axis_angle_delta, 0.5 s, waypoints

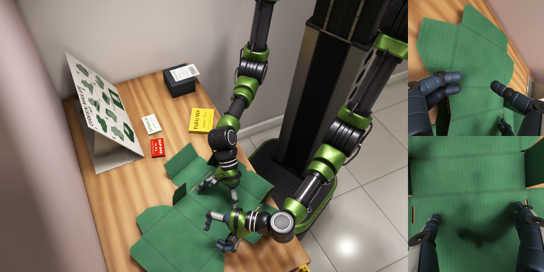R 580 -13 19, 43 -3 -90, 0 -100 4, 126, tips 0 -75 146, 12 74 147, -12 73 147. L 716 72 71, 53 -48 -70, -1 -83 56, 46, tips 0 32 130, 12 -30 130, -12 -31 131. Base. Camera 1060 364 1158, -46 -41 -79, -66 75 -1

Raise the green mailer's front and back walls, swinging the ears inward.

right position: -0.3 -0.3 -1.2; rotation: -0.88 0.44 0.17 1.7; gripper: 11.6; thumb: 0.0 0.8 0.3; index: 0.0 0.0 0.0; middle: 0.0 -0.8 0.2
left position: -6.3 -0.1 2.4; rotation: 1.00 -0.02 0.03 9.2; thumb: 0.0 0.0 0.1; index: 0.0 0.0 0.0; middle: 0.0 0.0 0.0
base: 0.0 0.0 0.0
